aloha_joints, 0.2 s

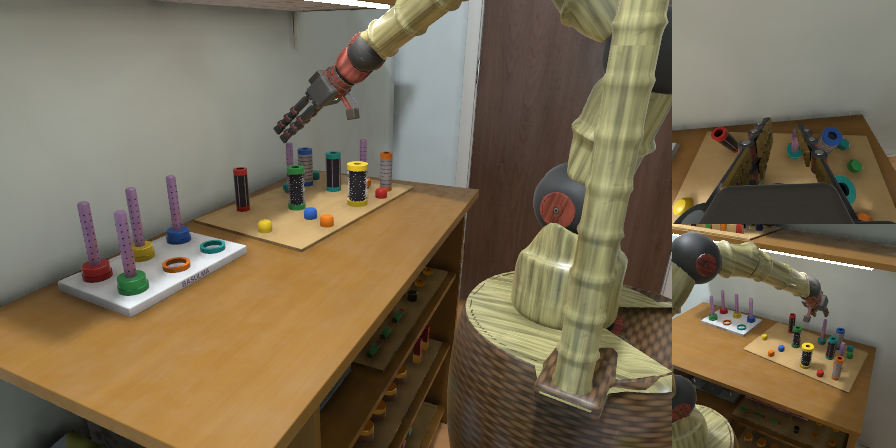R joints 16 -16 55 77 49 24 -62, 722 -113 179, 75 10 -65, 13 -99 -1, 38. Torso joints 19. Camera -101 790 390, 57 -74 -36, -80 -60 -1
[0.284, -0.280, 0.968, 1.350, 0.848, 0.420, -1.076, 0.29, 0.019]

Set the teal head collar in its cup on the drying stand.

[0.304, -0.253, 0.962, 1.320, 0.850, 0.409, -1.073, 0.29, 0.019]
